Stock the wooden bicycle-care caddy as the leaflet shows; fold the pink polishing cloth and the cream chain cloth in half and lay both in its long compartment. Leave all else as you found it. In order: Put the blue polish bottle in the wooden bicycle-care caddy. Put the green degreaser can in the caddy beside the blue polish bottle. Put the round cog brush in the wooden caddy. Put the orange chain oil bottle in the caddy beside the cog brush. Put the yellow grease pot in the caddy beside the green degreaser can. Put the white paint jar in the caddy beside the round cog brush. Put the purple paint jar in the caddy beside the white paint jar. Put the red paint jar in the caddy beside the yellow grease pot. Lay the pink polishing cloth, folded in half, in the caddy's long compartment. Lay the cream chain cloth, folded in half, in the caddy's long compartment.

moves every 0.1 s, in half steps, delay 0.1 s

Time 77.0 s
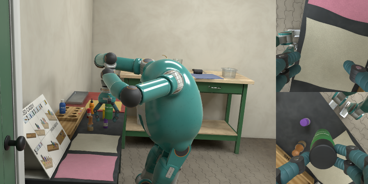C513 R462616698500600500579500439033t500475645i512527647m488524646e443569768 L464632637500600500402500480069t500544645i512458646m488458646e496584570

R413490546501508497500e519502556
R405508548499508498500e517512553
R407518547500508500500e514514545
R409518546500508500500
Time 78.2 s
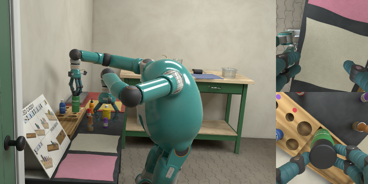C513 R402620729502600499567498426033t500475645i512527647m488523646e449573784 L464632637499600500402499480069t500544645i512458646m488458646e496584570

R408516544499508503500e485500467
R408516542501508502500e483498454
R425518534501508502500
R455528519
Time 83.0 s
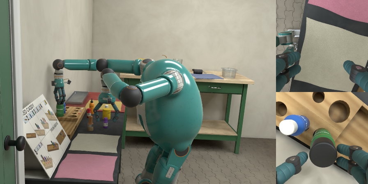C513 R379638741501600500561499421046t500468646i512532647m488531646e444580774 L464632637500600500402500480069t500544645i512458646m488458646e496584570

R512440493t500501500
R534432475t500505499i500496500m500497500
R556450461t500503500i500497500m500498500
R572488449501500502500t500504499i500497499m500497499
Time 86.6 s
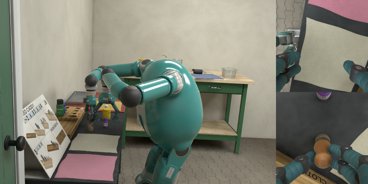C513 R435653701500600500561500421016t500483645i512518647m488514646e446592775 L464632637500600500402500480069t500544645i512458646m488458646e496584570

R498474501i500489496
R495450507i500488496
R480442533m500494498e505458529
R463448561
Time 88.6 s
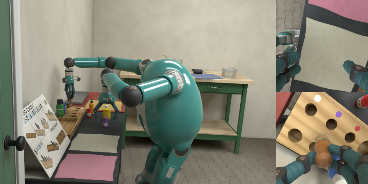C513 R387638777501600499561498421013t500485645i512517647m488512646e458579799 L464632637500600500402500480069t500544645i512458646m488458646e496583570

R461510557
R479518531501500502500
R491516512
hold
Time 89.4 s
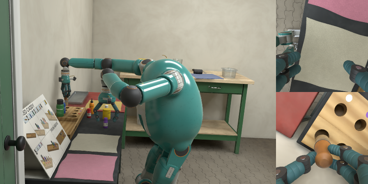C513 R378641790501600499561498421012t500485645i512517647m488512645e452581791 L464632637500600500402500480069t500544645i512458646m488458646e496583570

R503508501503500498500
R504510500505500497500
R504510502504500495500
R501512502
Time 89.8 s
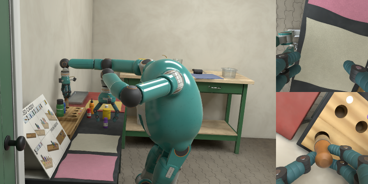C513 R379642791502600501561500421012t500485645i512517647m488512645e452581791 L464632637500600500402500480069t500544645i512458646m488458646e496583570

R500512500502500499500
R500512500
R500510500
R500510500
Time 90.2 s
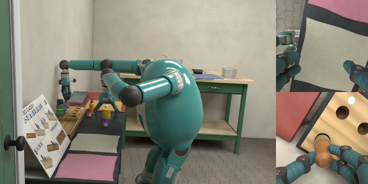C513 R379645791504600502561500421012t500485645i512517647m488512645e451583789 L464632637500600500402500480069t500544645i512458646m488458646e496583570

R500512500
R500512500i500484493m500494498
R500510500
R500510500
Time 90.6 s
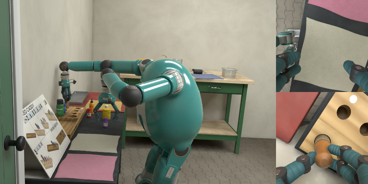C513 R379648791504600502561500421012t500485645i512517646m488512645e451584789 L464632637500600500402500480069t500544645i512458646m488458646e496583570

R500512500
R500512500
R500510500
R500510500
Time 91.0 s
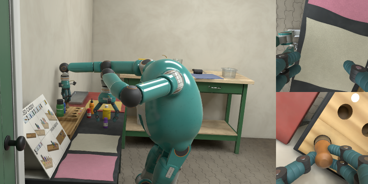C513 R379650791504600502561500421013t500485645i512517646m488512645e451585789 L464632637500600500402500480069t500544645i512458646m488458646e496583570

R500512500
R499512498
R500500500
R500498500
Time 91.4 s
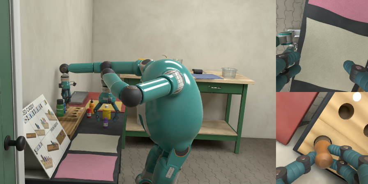C513 R379651791503600502561500421012t500485645i512517646m488511645e451586788 L465632637499600500402499480069t500544645i512458646m488458646e496583570

hold
hold
hold
hold
Rt500511496i500488496m500497499
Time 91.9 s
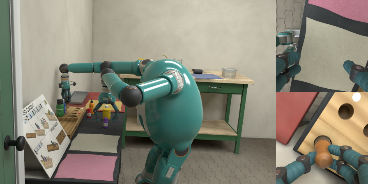C513 R379651791503600502561500421012t500485645i512517646m488511645e451586789 L464632637500600500402500480069t500544645i512458646m488458646e496583570

Rt500503499i500496499m500499500
Rt500499500i500501500m500501500
Rt500498500i500502500m500502500
Rt500497500i500503500m500504500
Rt500495500i500504500m500506500
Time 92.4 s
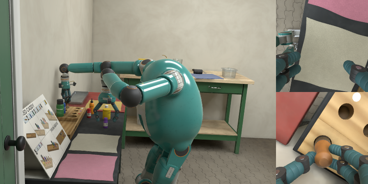C513 R379651791503600502561500421016t500483646i512519647m488513646e451586789 L464632637500600500402500480069t500544645i512458646m488458646e496583570

Rt500495500i500504500m500507501
Ri500502500m500506501
Ri500499500
Ri500499500
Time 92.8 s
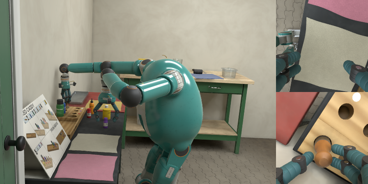C513 R379651791503600502561500421027t500477646i512523647m488521647e451586789 L464632637500600500402500480069t500544645i512458646m488458646e496583570

R499494498
R502470499m500501500
R507444500t500497500i500503500m500504500
R529428502
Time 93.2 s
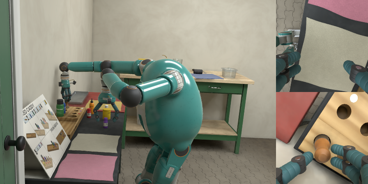C513 R379647791503600502561500421028t500477646i512522647m488522647e451584789 L464632637500600500402500480069t500544645i512458646m488458646e496583570

R553428499498500501500
R577454501
R595486500498502501500
R605504497498502501500e586468580
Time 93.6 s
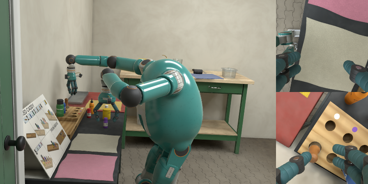C513 R392635791502600502561500420034t500474646i512525647m488525647e461578803 L464632637500600500402500480069t500544645i512458646m488458646e496583570

R609506497497500502500
R611508496
R606510496
R584508497497500499500
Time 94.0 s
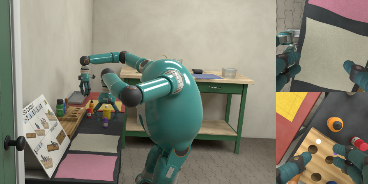C513 R415636790500600501560501420034t500474646i512525647m488525647e480569819 L465632637500600500402500480069t500544645i512458646m488458646e496583570

R557506499
R530504499497500499500
R509502499
hold
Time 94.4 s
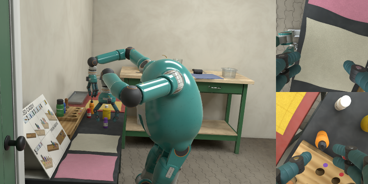C513 R426636789500600500561500420034t500474646i512525647m488525647e490562823 L465632637500600500402500480069t500544645i512458646m488458646e496583570

R497500499500500500500
R500500500
hold
R500502500t500504500i500497500m500496500
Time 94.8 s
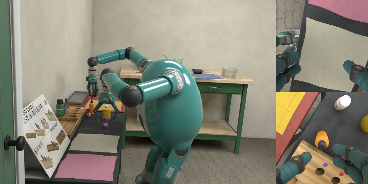C513 R426636789500600500561500420034t500474646i512525647m488525647e491562823 L464632637500600500402500480069t500544645i512458646m488458646e496583570

R496514500t500504499i500497499m500497499
R494530501t500502500i500498500m500498500
R496538500t500504500i500495500m500495500
R498538501t500504500
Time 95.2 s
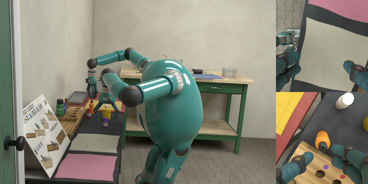C513 R425641789500600500561500420028t500477645i512523646m488522646e490563823 L464632637500600500402500480069t500544645i512458646m488458646e496583570

R500534500i500495500
R500530500t500505499i500497499m500497499
R500520500t500501500i500499500m500499500
hold
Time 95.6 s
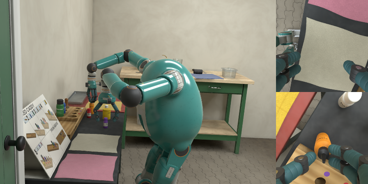C513 R425648789500600500561500420018t500483645i512518646m488518646e488567822 L464632637500600500402500480069t500544645i512458646m488458646e496583570

hold
Rt500502500i500498500m500497500
Rt500504500i500496500m500495500
Ri500496500
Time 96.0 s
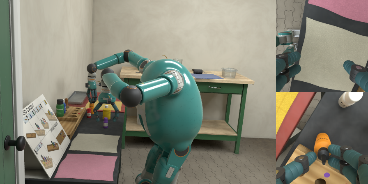C513 R425648789500600500561500420016t500483645i512517646m488516646e488567822 L464632637500600500402500480069t500544645i512458646m488458646e496583570

Rt500504500i500495500m500495500
Rt500499500i500501500m500495500
Rm500495500
Rm500495500
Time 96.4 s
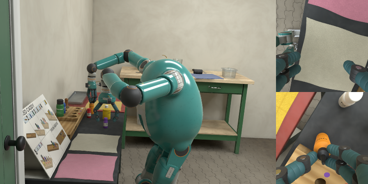C513 R425648789500600500561500420012t500484646i512516647m488510647e488567822 L464632637500600500402500480069t500544645i512458646m488458646e496583570

Rm500495500
Rt500502499i500498499m500499499
Rt500506498i500495498m500497498
R500498500t500508497i500493498m500496497
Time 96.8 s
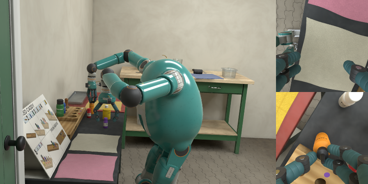C513 R425648789500600500561500420010t500484645i512516646m488507646e488567822 L464632637500600500402500480069t500544645i512458646m488458646e496583570

R500480500t500509497i500493498m500495498
R499458498t500509497i500491497m500495498
R488436495i500489497
R472426491t500509496i500488496
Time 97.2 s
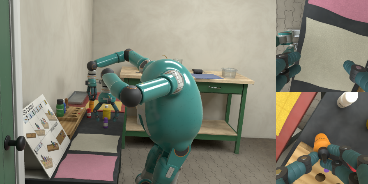C513 R425642789500600500561500420005t500487644i512516646m488503644e489565823 L464632637499600500402499480069t500544645i512458646m488458646e496583570

R443442482t500511495i500486495m500497499
R420472474t500512495i500485494m500497499e434536469
R411496471499500498500t500512495i500484494e422544457
R409504470t500513494i500483493e422542448
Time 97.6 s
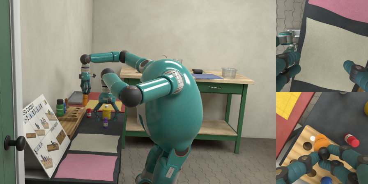C513 R411632785500600499560499420003t500488644i512516647m488501644e480569819 L464632637500600500402500480069t500544645i512458646m488458646e496583570

R410508469e424538440
R410510469e426530432
R411510471500500500500
R417510472
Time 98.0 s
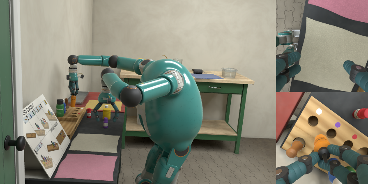C513 R392634778501600499561498420003t500489644i512516647m488500643e463577805 L464632637499600500402499480069t500544645i512458646m488458646e496583570

R434506478
R455504487i500482493m500500501
R478502494
hold
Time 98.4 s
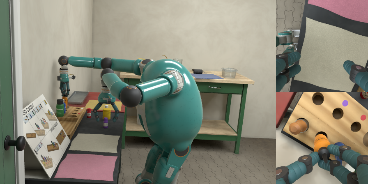C513 R379636774502600499560498420003t500489644i512516647m488501644e452580790 L464632637499600500402499480069t500544645i512458646m488458646e496583570

hold
hold
R497504502498500497500
R495508503496500493500
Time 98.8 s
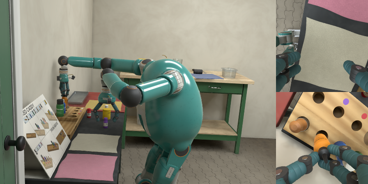C513 R379636774501600499560498420003t500489644i512516647m488501644e451580789 L464632637500600500402500480069t500544645i512458646m488458646e496583570

R496510500495500491500
R498510501496500493500
R500510500i500481492
R500512500
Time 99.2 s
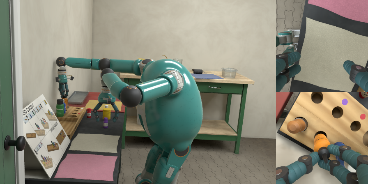C513 R378638775507600496560493420003t500489644i512516647m488501644e449581784 L464632637500600500402500480069t500544645i512458646m488458646e496583570

R500512500
R500512500
R500510500
R500510500m500501501
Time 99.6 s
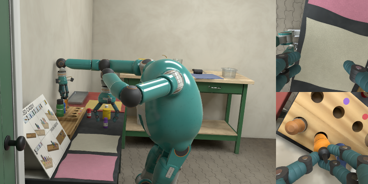C513 R378640775507600496560493420003t500489644i512516647m488501644e448582784 L464632637499600500402499480069t500544645i512458646m488458646e496583570

R500500500
hold
hold
hold
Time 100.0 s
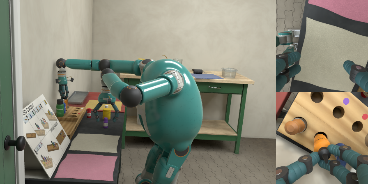C513 R378640775507600496560493420003t500489644i512516647m488501645e448582784 L464632637500600500402500480069t500544645i512458646m488458646e496583570

hold
Rt500511495i500480491
R500498500499500498500
R501496502497500495500
R502498499
R500504500501500497500
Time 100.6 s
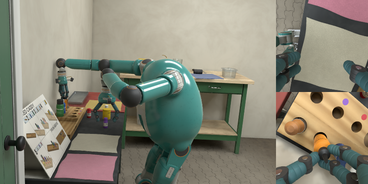C513 R378640775509599495560490421003t500489644i512516647m488501645e448582782 L464632637500600500402500480069t500544645i512458646m488458646e496583570

R500510500
R500512500500500500500
R501512502
R500510500
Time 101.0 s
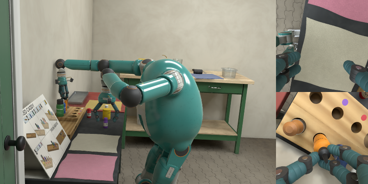C513 R379642775510599495560490421003t500489644i512516647m488501645e447582781 L464632637500600500402500480069t500544645i512458646m488458646e496583570

R500510500
R500512500
R500512500
R500510500
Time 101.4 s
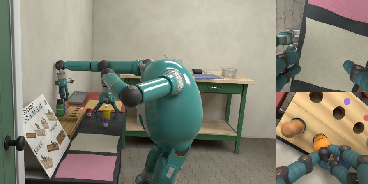C513 R379644775509599495560490421003t500489644i512516647m488501645e447584781 L464632637500600500402500480069t500544645i512458646m488458646e496583570

R500510500
R500512500
R500512500i500479490m500502501
R500500500
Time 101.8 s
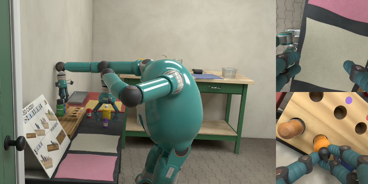C513 R379646775509599495560490421003t500489644i512516647m488501645e447585781 L464632637499600500402499480069t500544645i512458646m488458646e496583570

Ri500481491
Ri500480491
hold
hold
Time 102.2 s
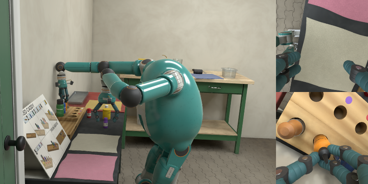C513 R379646775509599495560490421003t500489644i512516646m488501645e447585781 L464632637500600500402500480069t500544645i512458646m488458646e496583570

hold
Rt500510496i500481491
Rt500504498i500491497m500501500
Rt500499500i500501500
Rt500498500i500502500m500502500
Rt500497500i500502500m500504500
Rt500496500i500503500m500505501
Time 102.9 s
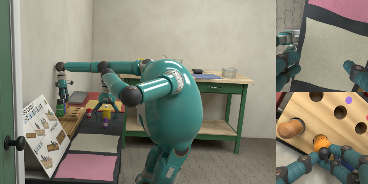C513 R379646775509599495560490421006t500487644i512519647m488501645e447585781 L464632637500600500402500480069t500544645i512458646m488458646e496583570

Rt500495500i500504499m500514501
Rt500496501i500503500m500517501
Ri500501500m500512501
R506482499t500490501i500508500m500514501
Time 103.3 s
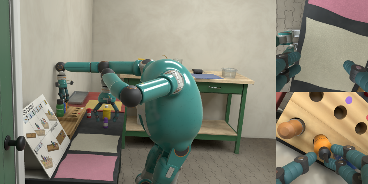C513 R379646775509599495560490421020t500482644i512523646m488516646e447585781 L464632637500600500402500480069t500544645i512458646m488458646e496583570

R515458498t500482501i500516500m500518501
R536460498501500502500t500476500i500523500m500524500
R559484494t500480500i500518500m500520500
R572500493501500502500i500509500
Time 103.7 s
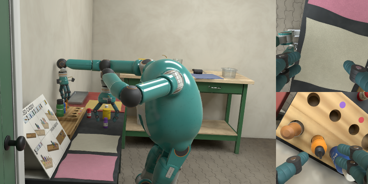C513 R384640774508600496560491421060t500462646i512540647m488537647e453583793 L464632637500600500402500480069t500544645i512458646m488458646e496583570

R584504489501500502500
R599506484502500503500
R611508484502500503500e570476573
R614510485501500502500e568466562
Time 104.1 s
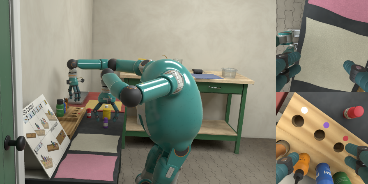C513 R403641771506600497560495420074t500454645i512545647m488545647e467580810 L464632637500600500402500480069t500544645i512458646m488458646e496583570

R611510484501500502500
R610512482501500502500
R610510482499500503500
R611510484499500503500
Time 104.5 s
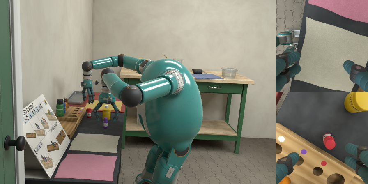C513 R428643768503600499560497420075t500454645i512545647m488545647e481572819 L464632637500600500402500480069t500544645i512458646m488458646e496583570

R609510485502498503500
R607510484
R583516487501500502500
R549524492
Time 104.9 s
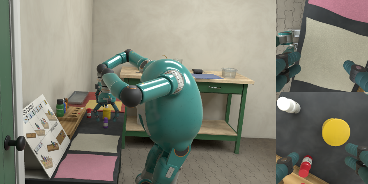C513 R451645764500600500561500421075t500454645i512545647m488545647e491564823 L464632637500600500402500480069t500544645i512458646m488458646e496583570

R521520497
hold
hold
hold
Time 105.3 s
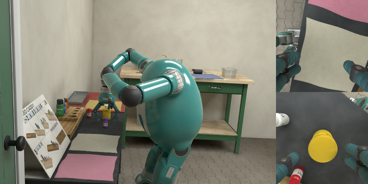C513 R455648763500600500561500420075t500454645i512545647m488545647e491564824 L464632637500600500402500480069t500544645i512458646m488458646e496583570

hold
R499514498t500505500i500495500m500495500
R501528497
R501530497t500505500i500495500m500495500
R500526500t500501500i500499500m500499500
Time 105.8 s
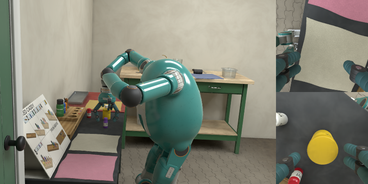C513 R455652763500600500561500420067t500458645i512542647m488542647e490568823 L464632637500600500402500480069t500544645i512458646m488458646e496583570

R500516500t500507499i500495499m500495499
Rt500502500i500498500m500498500
R500500500t500509499i500493499m500493499
Rt500503500i500496500m500496500
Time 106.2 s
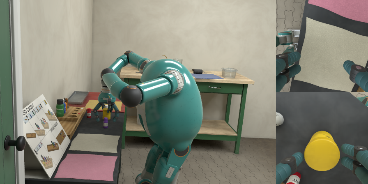C513 R455654763500600500561500420059t500462645i512538646m488538646e489569823 L464632637500600500402500480069t500544645i512458646m488458646e496583570

Rt500505500i500495500m500495500
Rt500499501i500496501m500496501
Ri500499500m500500501
Rt500506499i500496499m500497499
